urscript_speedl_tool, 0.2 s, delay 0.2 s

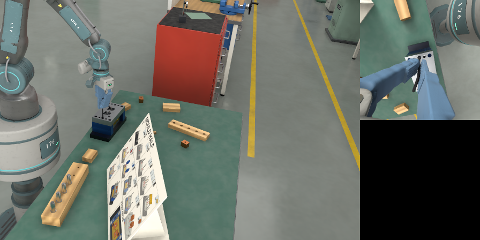R -253 768 1277, 1 100 0, -70 1 72, 4. Base. Camera 924, 6 53 84, 99 -11 0

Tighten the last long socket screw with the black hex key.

speedl(in_tool([0.006, 0.002, 0.007, 0.01, -0.02, -1.06]), a=5)
rq_move(255)
set_base([0.000, 0.000, 0.00])
